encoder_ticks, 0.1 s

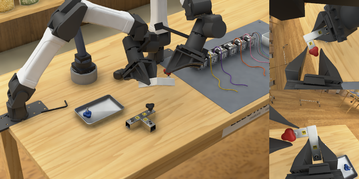R joints 76 39 77 77 152 -100, 325 61 144, 83 -31 -46, -15 -92 36, 25. L joints 8 -7 117 44 49 62, 333 118 172, 23 -69 -68, -60 45 -66, 40. Camera 1216 -700 986, -63 49 -60, 60 80 2
2914,2487,2927,2919,3780,911,25,2143,1967,3378,2554,2608,2752,40

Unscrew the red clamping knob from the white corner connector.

2914,2487,2927,2919,3780,911,15,2207,2064,3189,2735,2721,2487,40
